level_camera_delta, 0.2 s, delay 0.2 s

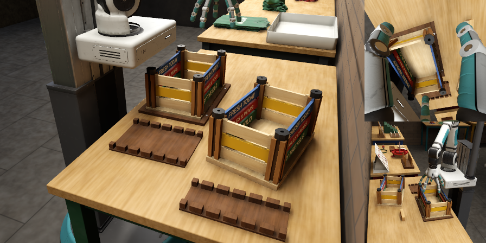R 126 275 1195, 0 100 -1, -4 -1 -100, 158, tips 0 -90 146, 86 -28 147, 53 73 147, -53 73 147, -86 -28 147. Base. Camera 558, 0 51 86, 100 0 0

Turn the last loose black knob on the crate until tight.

done
